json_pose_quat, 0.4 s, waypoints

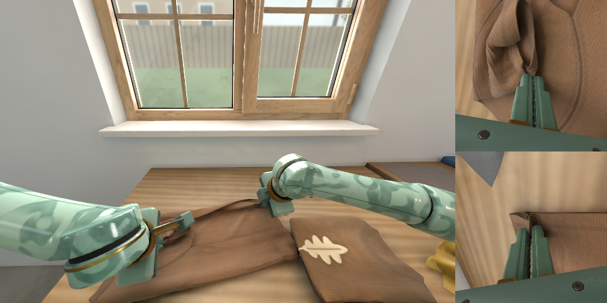R 644 -118 800, 51 11 -86, -83 -19 -52, 4. L 507 166 807, 51 10 -85, -84 -16 -52, 1. Base. Head 0 26. Camera 279 0 1161, 90 0 -44, 0 -100 0
{"right": {"position": [0.644, -0.118, 0.800], "rotation": [0.209, -0.752, 0.602, -0.169], "gripper": 0.004}, "left": {"position": [0.507, 0.166, 0.807], "rotation": [0.209, -0.743, 0.611, -0.172], "gripper": 0.001}, "base": [0.000, 0.000, 0.000], "head": [-0.002, 0.450]}

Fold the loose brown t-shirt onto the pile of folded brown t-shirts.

{"right": {"position": [0.642, -0.119, 0.802], "gripper": 0.006}, "left": {"position": [0.500, 0.164, 0.811], "rotation": [0.191, -0.748, 0.616, -0.156], "gripper": 0.000}}
